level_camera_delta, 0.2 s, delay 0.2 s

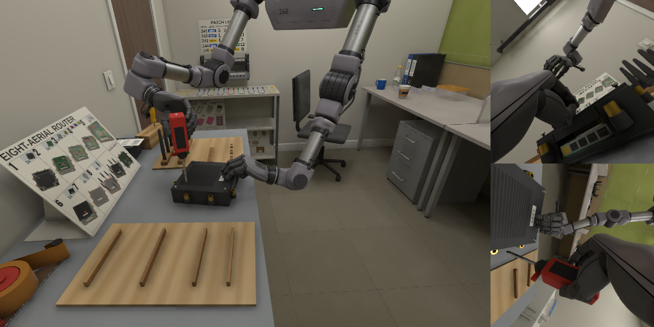R -191 261 690, 26 47 -85, 94 9 34, 36, tips 15 14 125, 22 65 125, 5 64 125, -12 63 122, -31 62 109. L -79 435 751, -93 38 -1, 38 93 1, 0, tips 16 -50 116, 21 -57 127, 5 -51 126, -11 -51 122, -29 -52 109. Base. Camera 1366, -2 47 88, 100 3 0

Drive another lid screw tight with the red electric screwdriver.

R596498490500509500485t502540488i498480492m500489496r500496499l499499500 L503501503500500501500t497512504i500502499m500501499r499499500l500500500 B500500500
